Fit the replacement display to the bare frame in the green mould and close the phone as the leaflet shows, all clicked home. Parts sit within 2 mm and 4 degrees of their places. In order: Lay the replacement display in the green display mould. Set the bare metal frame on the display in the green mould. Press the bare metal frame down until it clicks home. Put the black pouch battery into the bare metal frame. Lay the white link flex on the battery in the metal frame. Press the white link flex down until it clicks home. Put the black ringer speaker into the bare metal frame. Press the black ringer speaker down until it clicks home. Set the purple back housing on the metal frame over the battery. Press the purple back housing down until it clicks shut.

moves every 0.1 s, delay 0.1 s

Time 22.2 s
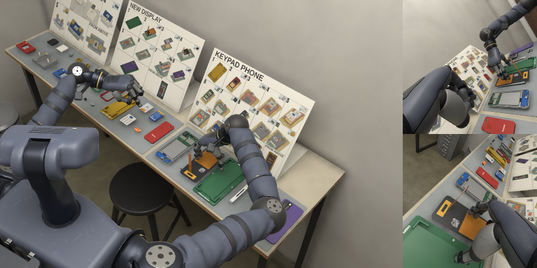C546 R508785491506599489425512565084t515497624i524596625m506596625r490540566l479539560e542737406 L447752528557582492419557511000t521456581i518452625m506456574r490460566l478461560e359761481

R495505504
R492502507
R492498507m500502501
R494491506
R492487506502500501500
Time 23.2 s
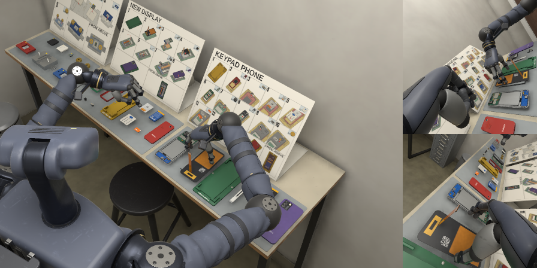C546 R499781498501600499424501565084t515497624i524596625m506597625r490540566l479539560e540739409 L447752528557582492419557511000t521456581i518452625m506456574r490460566l478461560e359761481

hold
hold
R506498495498500499500
R513498490495500497500
R520502485493500496500e507491494
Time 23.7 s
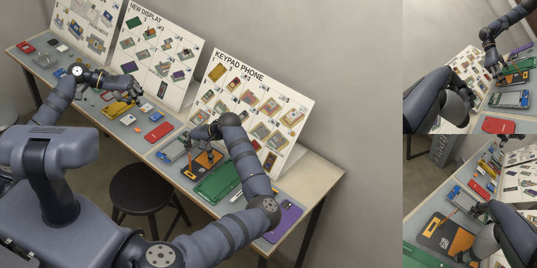C546 R500780497501600499424501565084t515497624i524596625m506597625r490540566l479539560e540739409 L447752528557582492419557511000t521456581i518452625m506456574r490460566l478461560e359761481

R523509483492500495500
R516511488494500496500
R507511495
R500510500
R497508502
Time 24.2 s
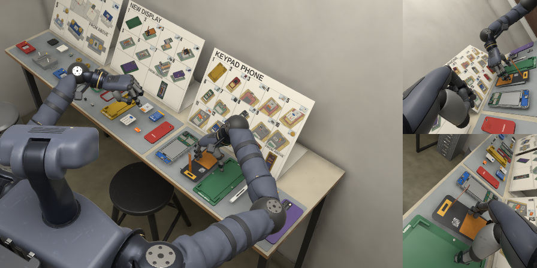C546 R508785491506599489425512565084t515497624i524596625m506597625r490540566l479539560e542737406 L447752528557582492419557511000t521456581i518452625m506456574r490460566l478461560e359761481

R494505505
R492502507
R493497507
R493491506500500500500
R491487507503500502500
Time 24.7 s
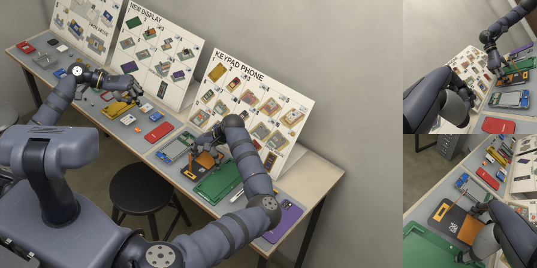C546 R505786494506599489425512565084t515497624i524596625m506596626r490540566l479539560e540738409 L447752528557582492419557511000t521456581i518452625m506456574r490460566l478461560e359761481

R487488508507500504500
R486492507508500505500
R489496507507500504500
R494498504504500502500
hold
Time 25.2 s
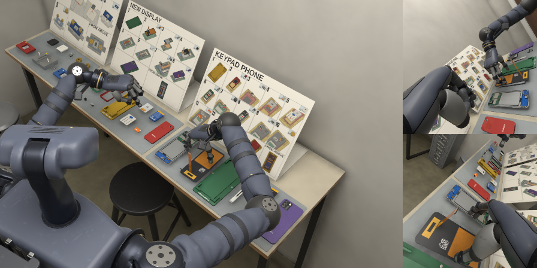C546 R498781498500600500424500565084t515497624i524596625m506597626r490540566l479539560e540739409 L447752528557582492419557511000t521456581i518452625m506456574r490460566l478461560e359761481

R500500500
hold
R501500499
R506498495498500499500
R513497491495500498500
R520502486493500496500e506491496
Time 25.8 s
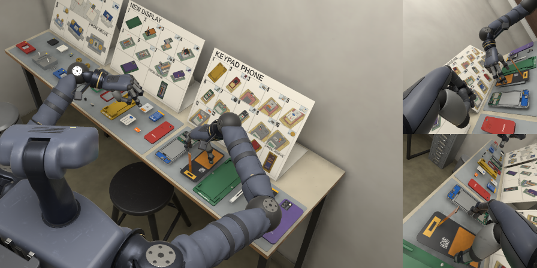C546 R500781497501600499424502565084t515497624i524596625m506597626r490540566l479539560e540739409 L447752528557582492419557511000t521456581i518452625m506456574r490460566l478461560e359761481

R522509483492500495500e507492494
R515511488494500497500
R507511495
R500510500499500499500
R498508502
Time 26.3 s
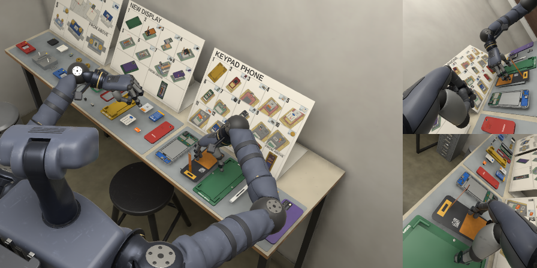C546 R508785491506599489425512565084t515497624i524596625m506597626r490540566l479539560e542737406 L447752528557582492419557511000t521456581i518452625m506456574r490460566l478461560e359761481

R494505505
R492502507
R492497507
R493491506500500500500
R491487507504500502500
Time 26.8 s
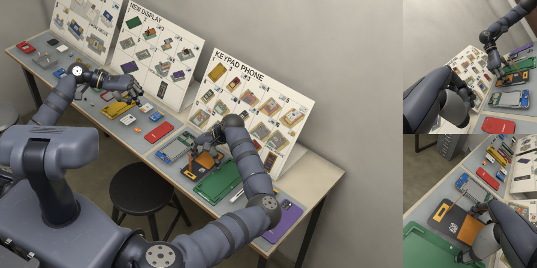C546 R504786494506599489425512565084t515497624i524596625m506596626r490540566l479539560e540738409 L447752528557582492419557511000t521456581i518452625m506456574r490460566l478461560e359761481

R487488508507500504500
R487492507508500505500
R489496506507500504500
R494499504504500502500
R497500502501500501500
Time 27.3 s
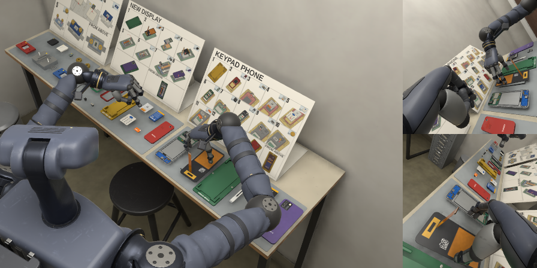C546 R498781498500600500424500565084t515497624i524596625m506597626r490540566l479539560e540739409 L447752528557582492419557511000t521456581i518452625m506456574r490460566l478461560e359761481

hold
hold
R507498495498500499500
R514497489495500497500
R520502485493500496500
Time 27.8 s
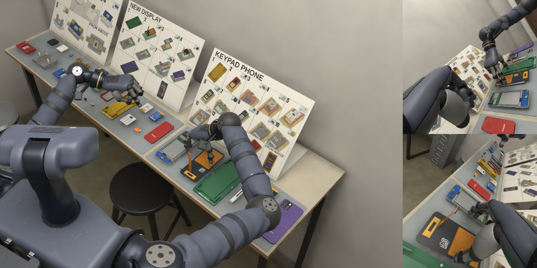C546 R500781497501600498424502565084t515497624i524596625m506597626r490540566l479539560e540739409 L447752529557582492419557511000t521456581i518452625m506456574r490460566l478461560e359761481

R522509483492500495500
R515511488494500497500e504497495
R507511495
R501510500
R498508502500500499500
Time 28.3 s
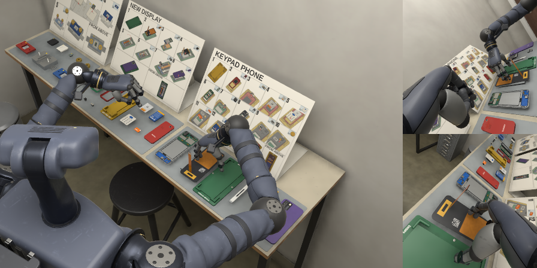C546 R508785491506599489425512565084t515497624i524596625m506597626r490540566l479539560e542737406 L447752528557582492419557511000t521456581i518452625m506456574r490460566l478461560e359761481

R494504505
R492502507m500501500
R493496507
R493491506500500500500
R491488507504500502500
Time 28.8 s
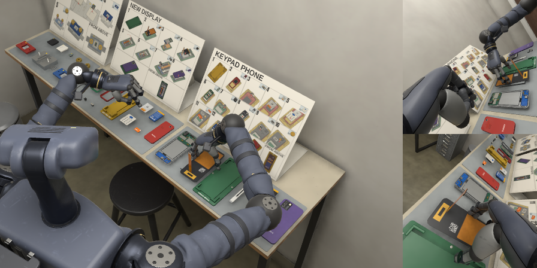C546 R505785494506599489425512565084t515497624i524596625m506596625r490540566l479539560e540738409 L447752528557582492419557511000t521456581i518452625m506456574r490460566l478461560e359761481

R487488508507500504500
R486492507507500505500
R488496507507500504500
R493499504
R498499501501500501500
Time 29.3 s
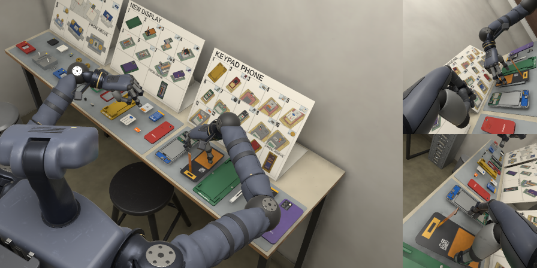C546 R498781498500600500424500565084t515497624i524596625m506597625r490540566l479539560e540739409 L447752528557582492419557511000t521456581i518452625m506456574r490460566l478461560e359761481

hold
hold
R506498495498500499500
R513498490496500497500
R520503486493500496500e507491494
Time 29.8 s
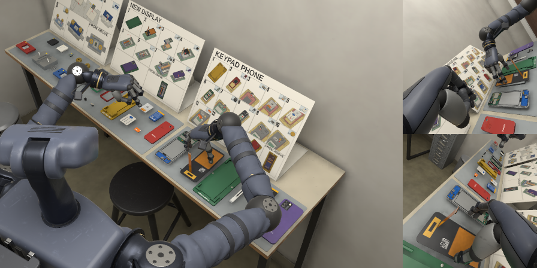C546 R500780497501600498424501565084t515497624i524596625m506597625r490540566l479539560e540739409 L447752529557582492419558511000t521456581i518452625m506456574r490460566l478461560e359761481

R523509484492500495500
R516511488494500497500
R507511495497500499500
R501510499
R497508502
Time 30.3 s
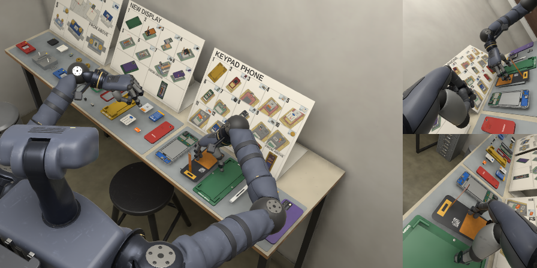C546 R508785491506599489425512565084t515497624i524596625m506597625r490540566l479539560e542737406 L447752528557582492419557511000t521456581i518452625m506456574r490460566l478461560e359761481

R494505505
R492501507
R492496507
R493491506m500503500
R491488507504500502500m500501500
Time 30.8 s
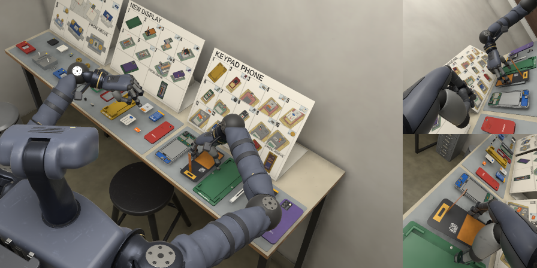C546 R504785494506599489425512565084t515497624i524596625m506596625r490540566l479539560e540738409 L447752529557582492419557511000t521456581i518452625m506456574r490460566l478461560e359761481

R488488508507500504500
R487492507508500504500
R488495507507500504500m500499500
R493498504
R497500501501500501500
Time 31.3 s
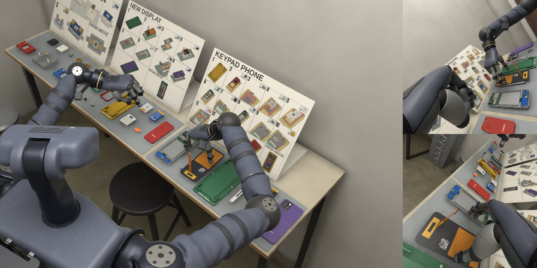C546 R498781498500600500424500565084t515497624i524596625m506597625r490540566l479539560e540739409 L447752528557582492419557511000t521456581i518452625m506456574r490460566l478461560e359761481

R500500500
hold
hold
hold
R506498495498500498500
R513497490496500497500
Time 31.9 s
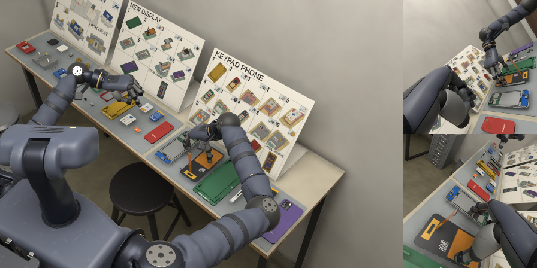C546 R498781498499600500424499565084t515497624i524596625m506596625r490540566l479539560e540739409 L447752528557582492419557511000t521456581i518452625m506456574r490460566l478461560e359761481

R520502485493500496500
R522509483492500495500e506493495
R516512489494500497500
R507511495
R500510499
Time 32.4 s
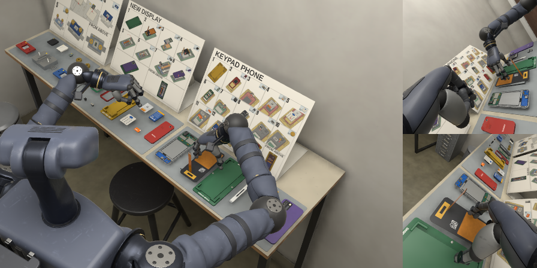C546 R508783491506599490425511565084t515497624i524596625m506596625r490540566l479539560e542737406 L447752528557582492419557511000t521456581i518452625m506456574r490460566l478461560e359761481

R498508502
R494505505
R492501507m500501500
R492496507
R493491506m500503500
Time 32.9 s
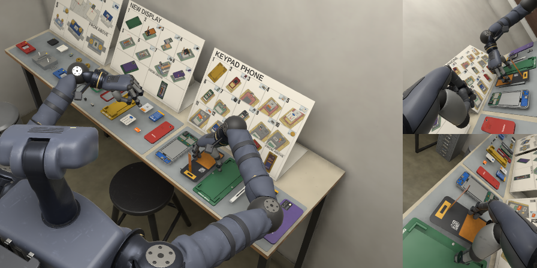C546 R506786493506599489425511565083t515497624i524596625m506594625r490540566l479539560e541738408 L447752528557582492419557511000t521456581i518452625m506456574r490460566l478461560e359761481

R491488507503500502500
R488488508507500504500
R487492508508500504500m500499500
R488495507507500504500
R493498504
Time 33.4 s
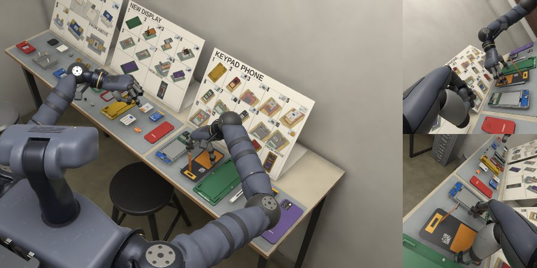C546 R500781497502600497424503565084t515497624i524596625m506597625r490540566l479539560e539738409 L447752528557582492419557511000t521456581i518452625m506456574r490460566l478461560e359761481

R498500501502500501500
R500500500501500500500
hold
R501501499
R504507496
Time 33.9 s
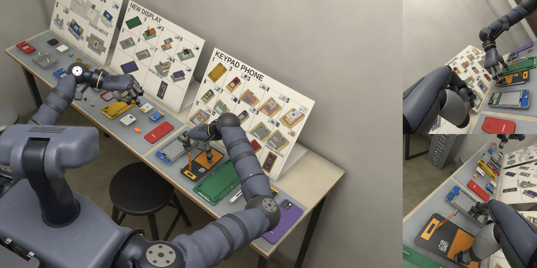C546 R498781498499600501424499565084t515497624i524596625m506596625r490540566l479539560e539739409 L447752528557582492419557511000t521456581i518452625m506456574r490460566l478461560e359761481

R507514492
R508516492
R505514495e503504494
R501510499
R499507501
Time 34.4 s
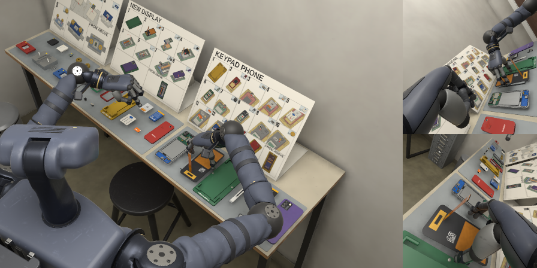C546 R501787496499600501424499565084t515497624i524596625m506596625r490540566l479539560e541742406 L447752528557582492419557511000t521456581i518452625m506456574r490460566l478461560e359761481

R497505502
R497504503
R496503503
R496503504t500504501
R495502505
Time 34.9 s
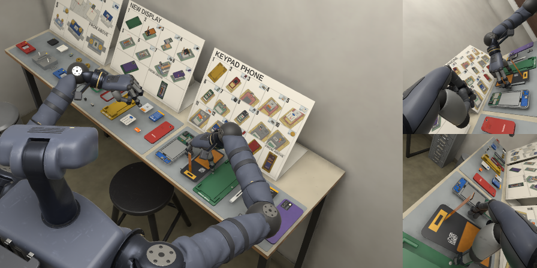C546 R500790497500600500424500565087t515493624i524596625m506596625r490540566l479539560e540743407 L447752528557582493419557511000t521456581i518452625m506456574r490460566l478461560e359761481

R495502505t500507501
Rt500506501
hold
Rt499500500m500501500
R499500500t500499500
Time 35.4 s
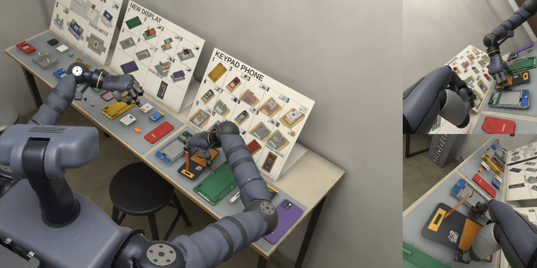C546 R498790498500600500424499565082t515499625i524596625m506596625r490540566l479539560e539743408 L447752528557582492419557511000t521456581i518452625m506456574r490460566l478461560e359761481

Rt500498500
hold
R500499499500499500500t500503500i500498500m500498500
R500499499500498500500t500508501i500496501m500495501r500500498l500500498
R501500499500498500500t500513501i499493501m500493500r500500497l501500497
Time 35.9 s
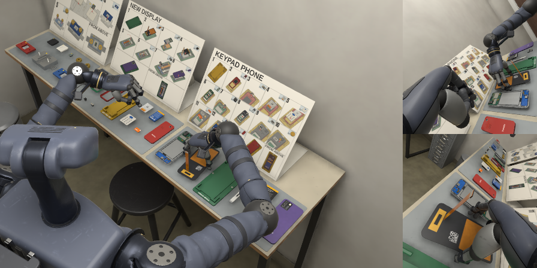C546 R498790498500600501424499565082t515498625i524595625m506596625r490540566l479539560e538743409 L447752528557582492419557511000t521456581i518452625m506456574r490460566l478461560e359761481

R500500499500497500500t500498500i500501500m500501500r500500501l500500501
R500500499500497500500t500495499r500500502l500500502
R500500499500497500500t500494499m500503500
R500500499500497500500t500497499m500501500
R500500499500497500500
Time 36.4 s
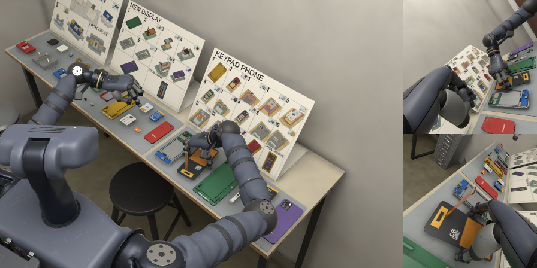C546 R498790498500600501420499561081t515499625i524594626m506595625r490540566l478539560e538743409 L447752528557582492419557511000t521456581i518452625m506456574r490460566l478461560e359761481

R501502499t500501500
R501504499500499500500t500501500
R500505499
hold
hold
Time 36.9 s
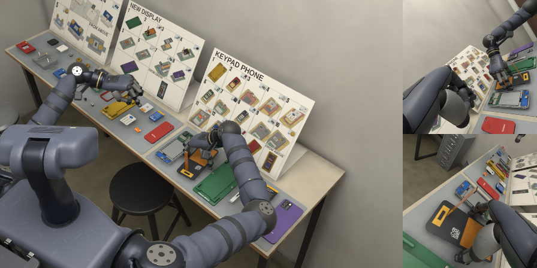C546 R498790498499600501419499558082t515498624i524595626m506595625r490540566l478539560e538744409 L447752528557582492419558511000t521456581i518452625m506456574r490460566l478461560e359761481

Rt500506501i500497500m500495501
Ri500496500
Rt500506500m500495500
Ri500496500
Ri500496500
Rt501507501m500495501
Rm500494501
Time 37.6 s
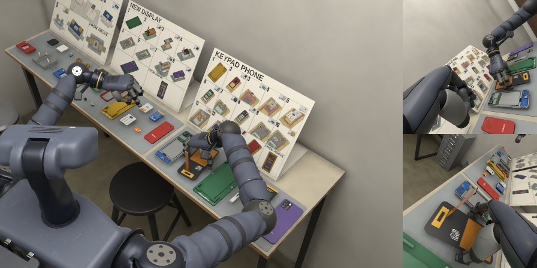C546 R498790498499600501419499558077t514499624i524590625m506593625r490540566l478539560e538744409 L447752528557582492419558511000t521456581i518452625m506456574r490460566l478461560e359761481

Rt501507501m500497500
Rt501512501i500497500m500495500r500500497l501500498
Rt501516500i499495500m500493499
Rm500494500r500500497l501500497
R501504500t501516500i499494500r500500497
R500503500t501516500i500492500m500496500r500500497l501500498
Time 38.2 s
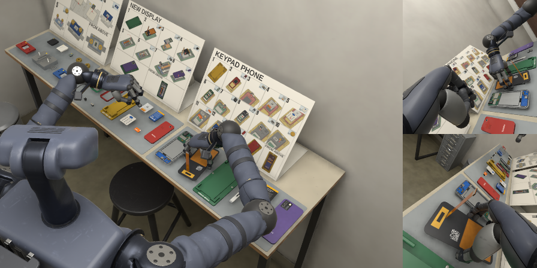C546 R498790497500600501419499558071t514502624i524588625m506589625r490540563l479539557e538744409 L447752528557582492419557511000t521456581i518452625m506456574r490460566l478461560e359761481

R500502500m500495500r500500497l500500498
R500501500
Rr500501497l500500498
R500500500
Ri499492500r500501498l500501498
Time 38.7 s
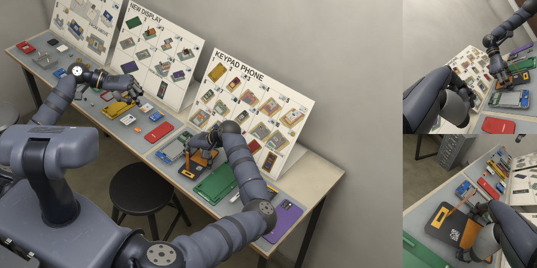C546 R498790498500600501419499558070t515503624i524588625m506589625r490541559l479540554e538744409 L447752528557582492419557511000t521456581i518452625m506456574r490460566l478461560e359761481

R500497500
R502488498r500501498l500501498
R506480494500501500500
R517485482500504500500
R529495470500506500500r499501499l500501499e526495464
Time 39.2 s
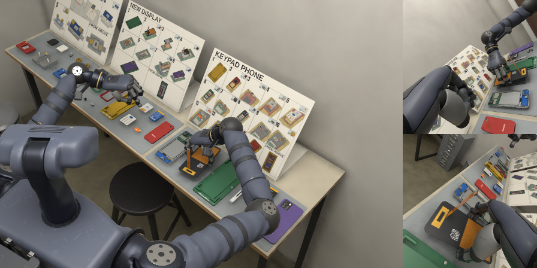C546 R500785496500600501419499559070t515504624i524588625m506589625r490542556l478541551e539742408 L447752529557582492419558511000t521456581i518452625m506456574r490460566l478461560e359761481

R535501464500507501500
R534501465500507501500
R526501473499505500500
R517500482499504500500
R508501491
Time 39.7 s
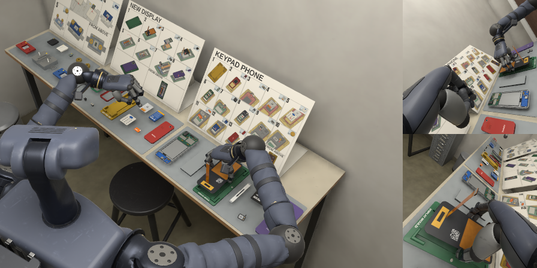C546 R517785479500600501427499568070t515503624i524588625m506589625r490543555l478542551e551741388 L447752528557582492419557511000t521456581i518452625m506456574r490460566l478461560e359761481

R503501497500500500500
hold
hold
R500504501501501499500
R500508501502502499500
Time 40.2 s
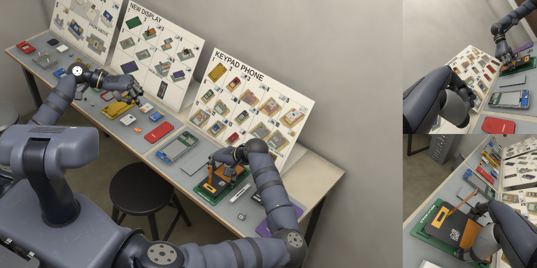C546 R518785477500600501428499569070t515503624i524588625m506589625r490543555l478542551e553741385 L447752528557582492419557511000t521456581i518452625m506456574r490460566l478461560e359761481

R500509500501502500500
R500507500
R500504500
hold
hold
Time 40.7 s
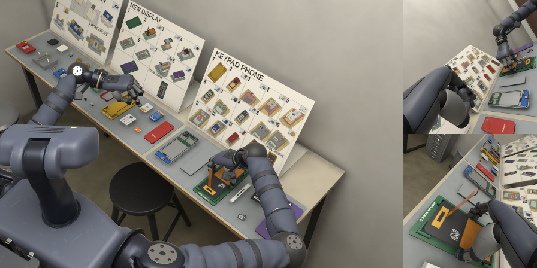C546 R518789478500600502429498571070t515503624i524588625m506589625r490543555l478542551e552743384 L447752528557582492419557511000t521456581i518452625m506456574r490460566l478461560e359761481

Rt500511500i500494500m500496500
Rt500504500i500498500m500499500
Rt500499500i500501500m500501500
Rt500498500i500502500m500502500
Rt500497500i500503500m500503500
Rt500496500i500504500m500504500
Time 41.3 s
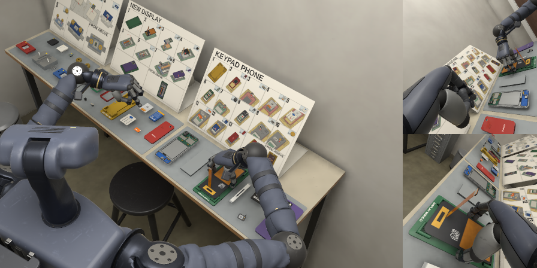C546 R518789478500600502429498570074t514502624i524590625m506591625r490543555l478542551e552743384 L447752528557582492419557511000t521456581i518452625m506456574r490460566l478461560e359761481

Rt500496500
hold
Rt501500500i500502500r500499502l500499501
Rr500498506l501498505
Rt500501500r500499505l501499504
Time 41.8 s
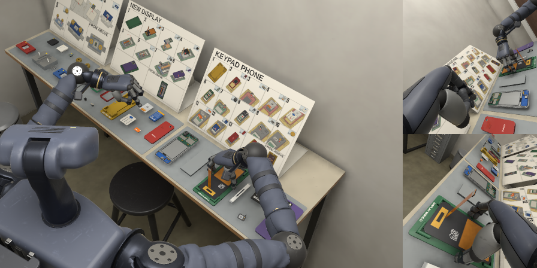C546 R518789478500600502429498570082t515498624i524595625m506594625r490542557l478541551e552743384 L447752528557582492419557511000t521456581i518452625m506456574r490460566l478461560e359761481

Rt500501500r501498504l500500504
Rr500499505l500499504
R500498500
R498489502l501499503
R495479506
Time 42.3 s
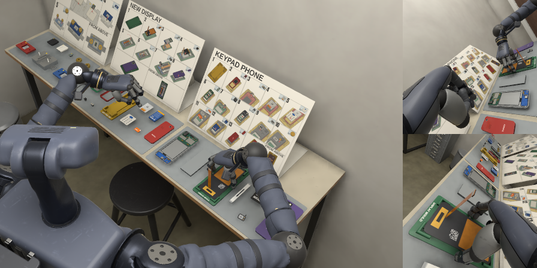C546 R518788478500600502429498570081t515499624i524595625m506594625r490540565l478539558e552742384 L447752528557582492419557511000t521456581i518452625m506456574r490460566l478461560e359761481

R482483518r500500501
R470491532e486495536
R463497539e480496543
R462498541e476497543
R462499540500499500500
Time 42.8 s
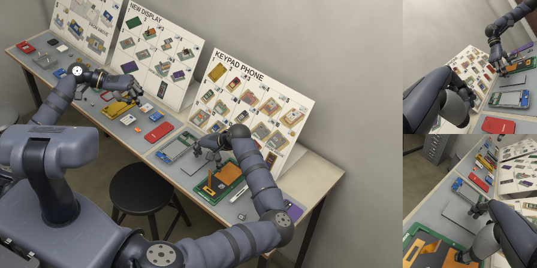C546 R504782492500600502429499570081t515499624i524595625m506594625r490540566l479539560e547740398 L447752529557582492419557511000t521456581i518452625m506456574r490460566l478461560e359761481

R463498539500499500500
R464498539
R465499536500500500500
R472499529
R481498520
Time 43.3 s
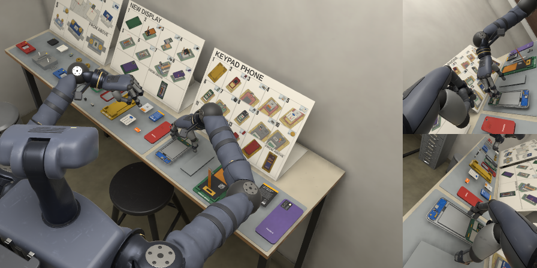C546 R484781513499600500428499570081t515499624i524595625m506594625r490540566l479539560e528738421 L447752529557582492419557511000t521456581i518452625m506456574r490460566l478461560e359761481

R491499510
hold
hold
hold
R500510499500499500500
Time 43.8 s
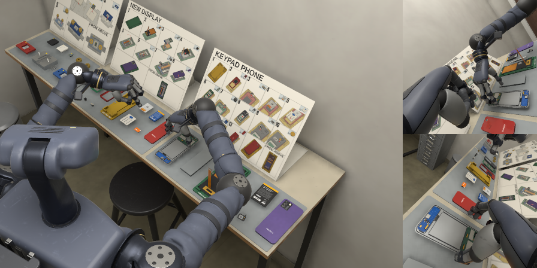C546 R481781517500600501428499570081t515499624i524595625m506594625r490540566l479539560e522737426 L447752528557582492419557511000t521456581i518452625m506456574r490460566l478461560e359761481

R500519499
R500519499e499506499
R500515500
R501512500
R500511499
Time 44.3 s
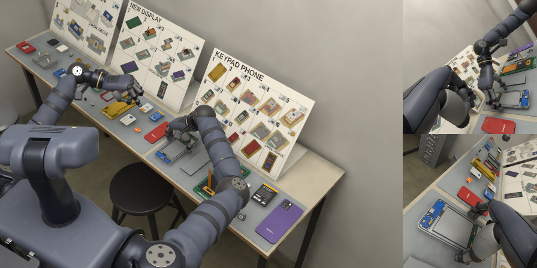C546 R481789517500600501428499569081t515499624i524595625m506595625r490540566l479539560e521740425 L447752528557582492419557511000t521456581i518452625m506456574r490460566l478461560e359761481

R500506500
hold
hold
Rt500506501i500496500m501496501
Rt500507500i500495500m501495500
Ri500495500
